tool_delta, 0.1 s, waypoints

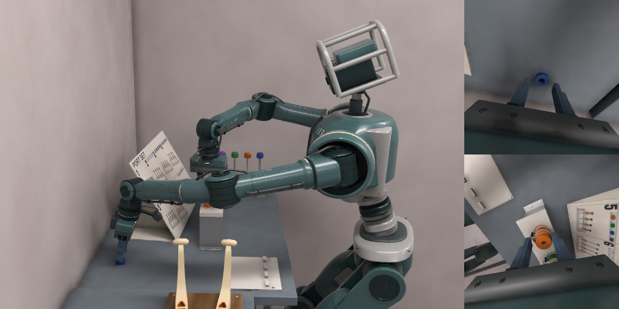R -62 592 1505, 1 100 0, -98 1 18, 40. L -316 730 1356, -21 98 2, 0 2 -100, 44. Base. Camera 1525, 1 29 96, 100 -2 0

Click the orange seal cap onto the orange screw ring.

R500500502499500500501 L503500519500500500500 B500501500
